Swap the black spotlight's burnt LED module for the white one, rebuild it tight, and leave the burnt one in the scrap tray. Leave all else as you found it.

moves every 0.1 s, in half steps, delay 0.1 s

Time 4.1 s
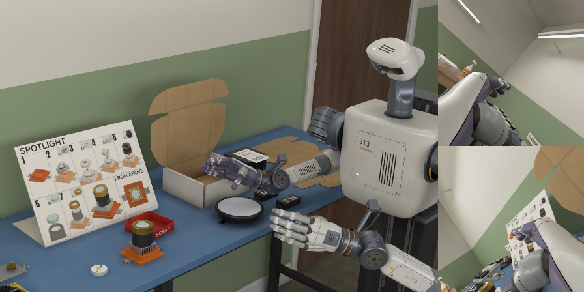C521 R513726770442497419427457554096t515488623i521606624m504606625r487607622l472604602e624732842 L547693637415490552544539580096t515512623i521394624m504394625r487393622l472396602e669749643

hold
R500498500 L500498500
R500490500e500490500 L500490500e500490500
R500478500e500478500 L500478500e500478500
R500468500e500466500 L500466500e500466500
R500460500e500460500 L500458500e500460500
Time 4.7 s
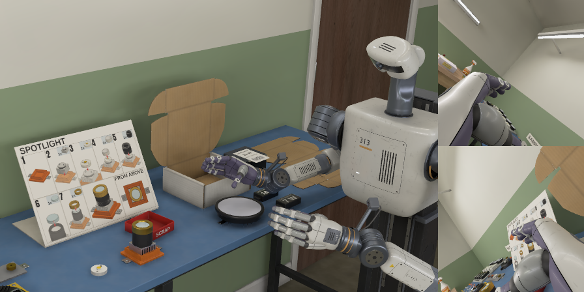C521 R513724770442497419427457554096t515488623i521606624m504606625r487607622l472604602e624730842 L547691637415490552544539580096t515512623i521394624m504394625r487393622l472396602e669748643

R500450500e502456498 L500450500e498456500
R500444500e505456497 L500446502e496454501
R500448500e502456498 L500448502e496454501
R500454500e500454500 L500452500e498456500
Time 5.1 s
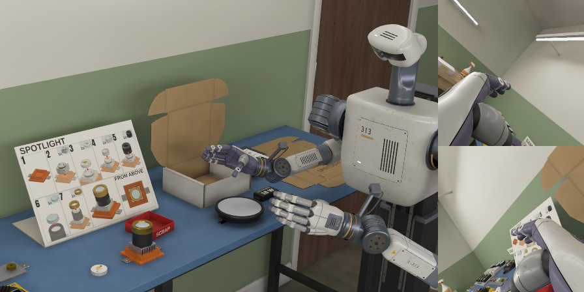C521 R513714770442497419427457554096t515488623i521606624m504606625r487607622l472604602e624721841 L547681637415490552544539580096t515512623i521394624m504394625r487393622l472396602e668739643

R500456500e500456500 L500456498e500456500
R500456500e500456500 L500456500e500456500
R500456500e500456500 L500458500e502456500
R500456500e500456500 L500456500e500456500
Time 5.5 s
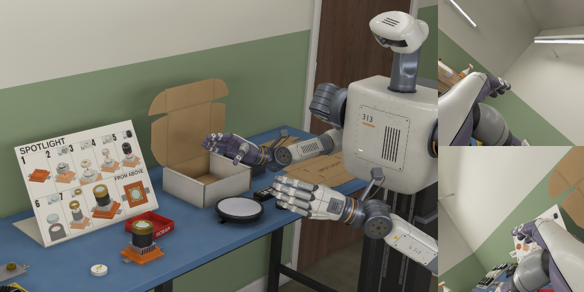C521 R513705770442497419427457554096t515488623i521606624m504606625r487607622l472604602e624712841 L547672637415490552544539580096t515512623i521394624m504394625r487393622l472396602e668730643

R500458500e500456500 L500458500e502456500
R500456500e500454500 L500456500e500456500
R500454500e500454500 L500454500e500454500
R500452500e500454500 L500452500e500454500
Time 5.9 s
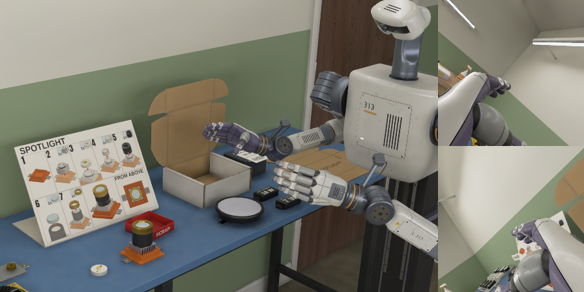C521 R513696770442497419427457554096t515488623i521606624m504606625r487607622l472604602e624703841 L547663637415490552544539580096t515512623i521394624m504394625r487393622l472396602e668721643

R500454500e500454500 L500454500e500454500
R500456500e500454500 L500456500e502454500
R500458500e500454500 L500456500e502454500
R500456500e500454500 L500456500e502454500
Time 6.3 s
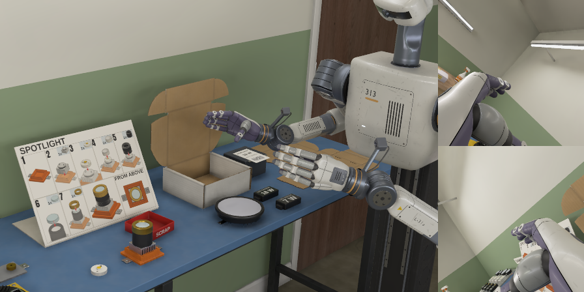C521 R513686770442497419427457554096t515488623i521606624m504606625r487607622l472604602e624694841 L547653637415490552544539580096t515512623i521394624m504394625r487393622l472396602e668712643

R500452500e500454500 L500454500e500454500
R500452500e500454500 L500454500e500454500
R500456500e500454502 L500454500e500454500
R500458500e498454502 L500458500e502454500
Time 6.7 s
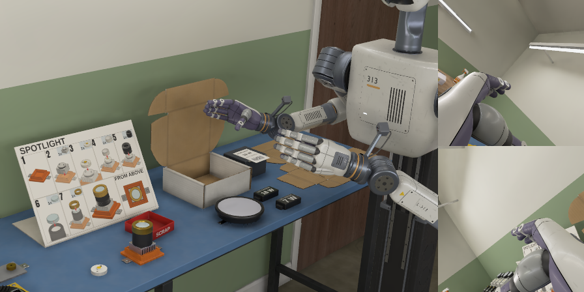C521 R513677770442497419427457554096t515488623i521606624m504606625r487607622l472604602e624685841 L547644637415490552544539580096t515512623i521394624m504394625r487393622l472396602e668702643

R500464500e495452503 L500464500e506454499
R500474500e495460503 L500474500e508462499
R500486500e498476502 L500484500e504478501
R500494500
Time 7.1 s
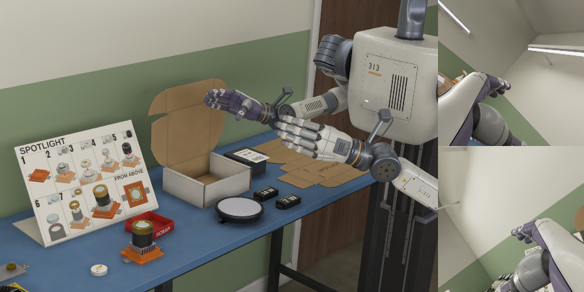C521 R513670770442497419427457554096t515488623i521606624m504606625r487607622l472604602e624675842 L547637637415490552544539580096t515512623i521394624m504394625r487393622l472396602e669693643

hold
hold
B503500503
B513500515
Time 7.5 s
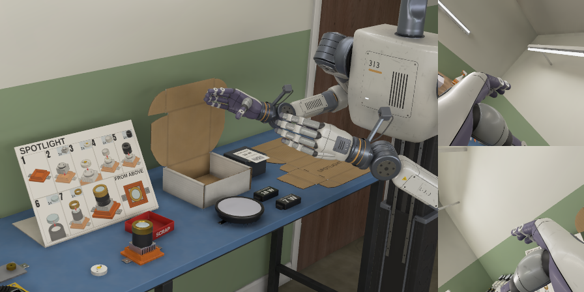C521 R513669770442497419427457554096t515488623i521606624m504606625r487607622l472604602e624674842 L547636637415490552544539581096t515512623i521394624m504394625r487393622l472396602e669692643

B529500532
B543499548
B552497557
B555495561
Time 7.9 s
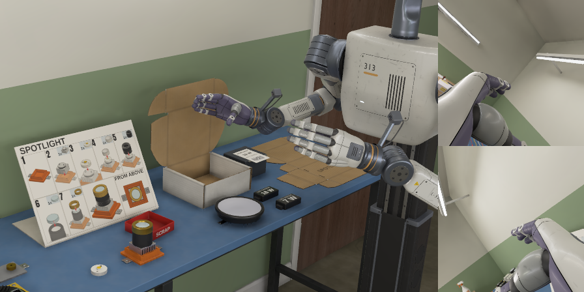C521 R502669746451496413422457546096t515488623i521606624m504606625r487607622l472604602e608674832 L551635618410490542535540585096t515512623i521394624m504394625r487393622l472396602e670693638

L498502498 B552493559
B544492551
B531493536
B516496518
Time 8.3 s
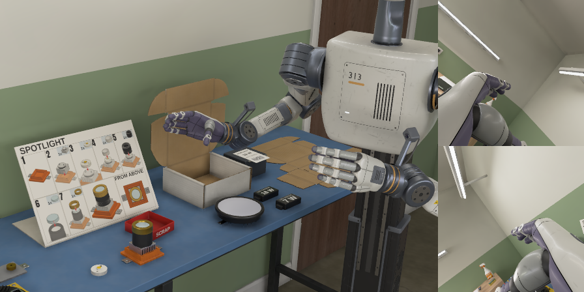C521 R487669707466497406415457532096t515488623i521606624m504606625r487607622l472604602e577675809 L557637588404490527521539590096t515512623i521394624m504394625r487393622l472396602e673692629

hold
hold
hold
hold
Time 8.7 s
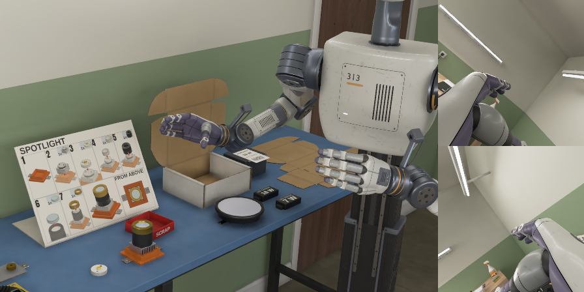C521 R487669704468497405415457531096t515488623i521606624m504606625r487607622l472604602e572674805 L558636587404490525519540590096t515512623i521394624m504394625r487393622l472396602e673692628

hold
hold
hold
hold
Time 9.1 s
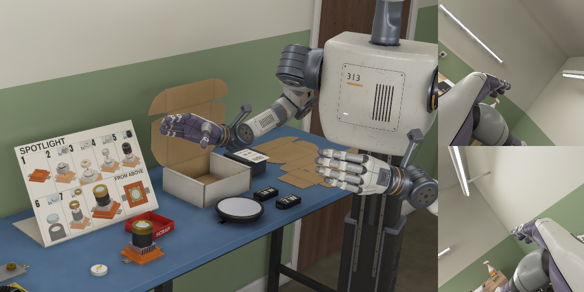C521 R486669704468497405415457530096t515488623i521606624m504606625r487607622l472604602e572674805 L558636586404490525519539590096t515512623i521394624m504394625r487393622l472396602e673692628

hold
hold
Ri501500500r500489501l500498501
Ri502500500m501500500r500458494l502476507
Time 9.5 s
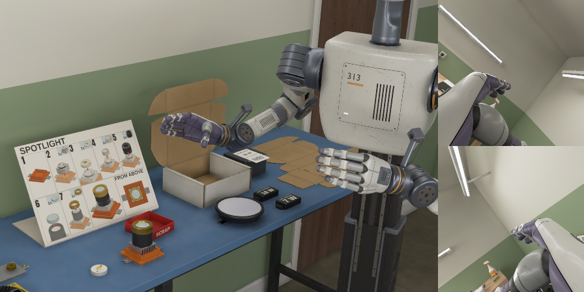C521 R486669704468497405415457531096t515488623i521606624m504606625r487607622l472604602e572674805 L558636587404490525519539590096t515512623i521394624m504394625r487393622l472396602e673692628

Rm502500500r502436467l506446496
Ri502500500m502500500r503447447l507438468
Rr502475452l504460454
Rl502487464
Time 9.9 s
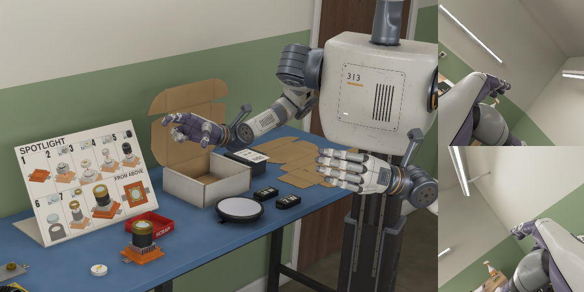C521 R486669704468497405415457530096t515488623i523605624m506606625r490540582l478542588e572674805 L558636587404490525519539590096t515512623i521394624m504394625r487393622l472396602e673692628

hold
Rr500500498
Rl501500498e516512488
Re538530471
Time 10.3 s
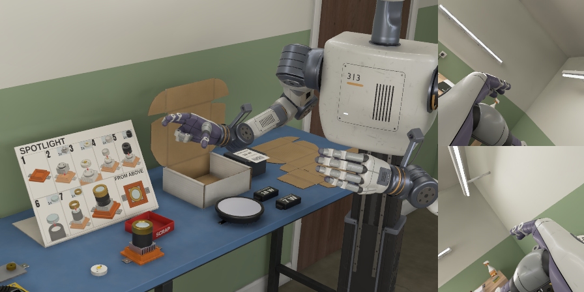C521 R486669704468497405415457530096t515488623i524605624m506606625r490540567l479539563e572674805 L558636587404490525519539590096t515512623i521394624m504394625r487393622l472396602e673692628

Rl500500498e552540459
Rl500500498e548538456
Re540532459
Rl500500498e533526464
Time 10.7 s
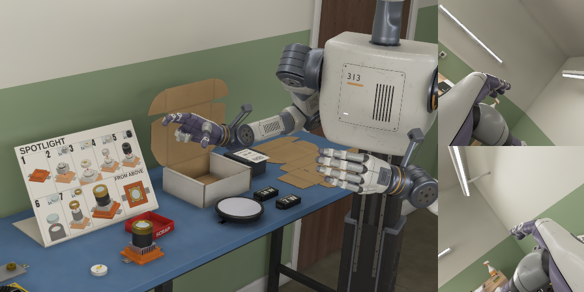C521 R486669704468497405415457530096t515488623i524605624m506606625r490540567l479539561e581681798 L558636587404490525519539590096t515512623i521394624m504394625r487393622l472396602e673693628

Re526520469
Re522518473
Rt500502501i500497501m500498500e518516474
R482504500502500498500t500512501i500486501m500488500
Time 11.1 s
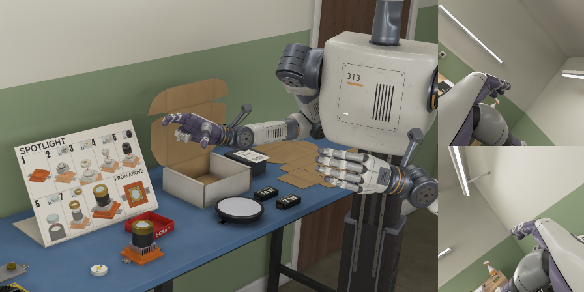C521 R486669704468497405415457530096t515488623i524605624m506606625r490540567l478539559e586686791 L558636587404490525519539590096t515512623i521394624m504394625r487393622l472396602e673692628

R458508498505500495500t500511501
R432518499512502484500t500507501i500493500m500488500
R415524500520506472500t500505500i500498500m500495500
R419528501528510461500t500506501i500498500m500498500r500500499e445546462
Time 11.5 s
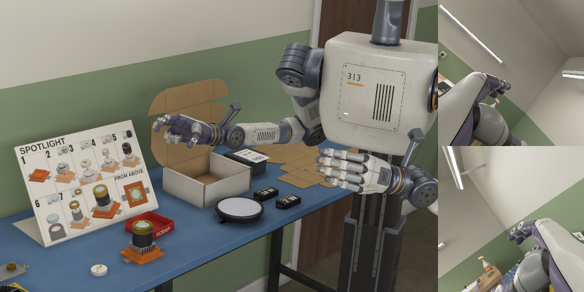C521 R477672704467505406412462529080t515498625i524593626m506593625r490540567l478539559e582690788 L558636587404490525519539590096t515512623i521394624m504394625r487393622l472396602e673692628

R433530501533514454500t500500499i500499500m500499500e444548454
R447530505535520452500t500505500i500498500m500496500e439548445
R457530504535522452500t500499500i500501500m500499500e424540451
R463532505535526454500t500501500e407522471
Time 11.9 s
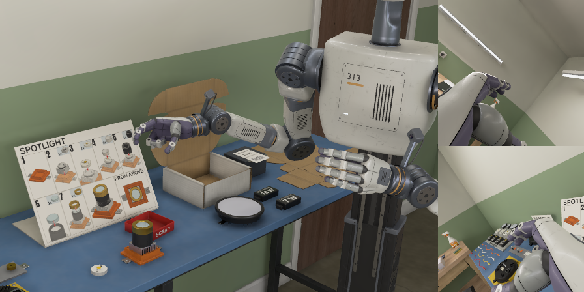C521 R463679704464535414407483532073t515503624i524591626m506590625r490540566l478539559e570699780 L558636587404490525519539590096t515512623i521394624m504394625r487393622l472396602e673693628

R467532506534530456500e401522460
R471534504532534458500e401522444
R477534503532536460500e400518438
R484534502531540462500e401508440
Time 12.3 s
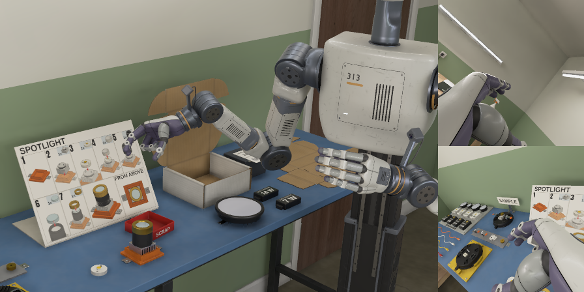C521 R457685706462560429412499547074t515503624i524592626m506591625r490540566l478539559e551705771 L558636587404490525519539590096t515512623i521394624m504394625r487393622l472396602e673693628

R486536502531542464500e405500439
R490538503529544468500e417496440
R491542505526548469500e430494440
R495544505526550473500e454502427
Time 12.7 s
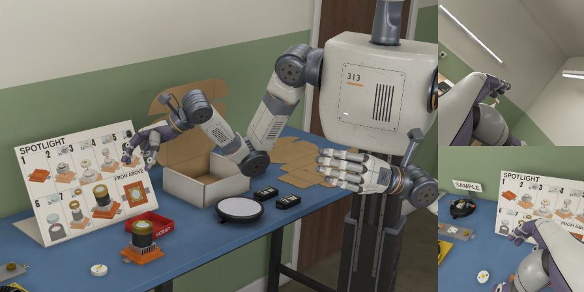C521 R454694708463583458433507574074t515503624i524592626m506591625r490540566l478539559e533705759 L558636587404490525519539590096t515512623i521394624m504394625r487393622l472396602e672693628

R499546508523552477500e504524369
R507552507519554480500e544534339
R516556504514556484500e557522348
R527562510506556487500e556510389
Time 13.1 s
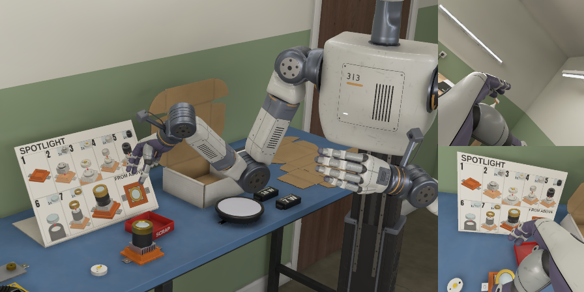C521 R454704710466593484465503594074t515503624i524592626m506591625r490540566l478539559e532709736 L558636587404490525519539590096t515512623i521394624m504394625r487393622l472396602e672693628

R536566517497552492500e556506429
R543564522493542495500
R546554518492530499500
R544542514494520499500
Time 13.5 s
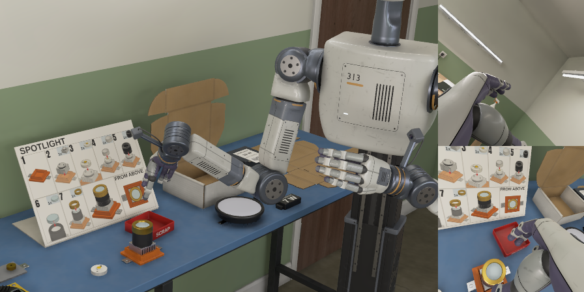C521 R460715713467594493495506600074t515503624i524592626m506591625r490540566l478539559e543711720 L558636587404490525519539590096t515512623i521394624m504394625r487393622l472396602e673692628

R539528509
R525516506
hold
hold
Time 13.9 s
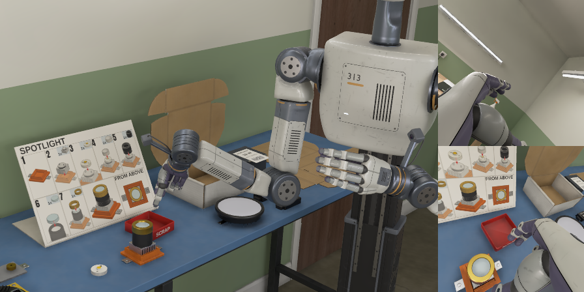C521 R468721715467594494504508600074t515503624i524592626m506591625r490540566l478539559e552712720 L558636587404490525519539590096t515512623i521394624m504394625r487393622l472396602e673692628

hold
hold
R494514499499508494500
R486528498498514488500
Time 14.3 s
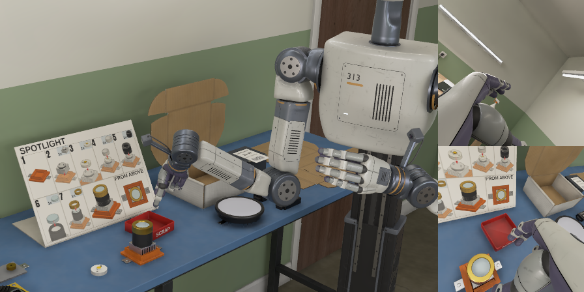C521 R468721715467594494504508600074t515503624i524592626m506591625r490540566l478539559e552712720 L558636587404490525519539590096t515512623i521394624m504394625r487393622l472396602e673692628

R478532495496520483500e469484447
R475530494497524479500e464476424
R473526492497528477500e455466415
R475524492499528476500e448462422
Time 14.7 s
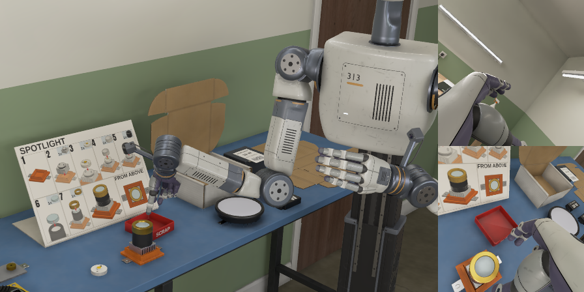C521 R464728715478598495520509598074t515503624i524592626m506591625r490540566l478539559e547709711 L558636587404490525519539590096t515512623i521394624m504394625r487393622l472396602e673692628

R475524494501528476500e443456432
R475526494503528478500e441454441
R475536494503526480500e442456454
R478548495502522484500e450462467
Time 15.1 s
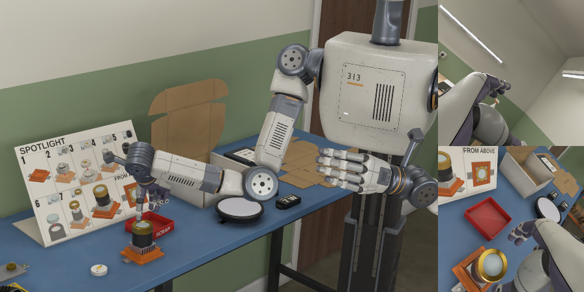C521 R459733714494600499540503591074t515503624i524592626m506591625r490540566l478539559e535701697 L558636587404490525519539590096t515512623i521394624m504394625r487393622l472396602e673692628

R488556496501514490500e469474476
R496556499e490484483
R502546500e499494492
R502534500
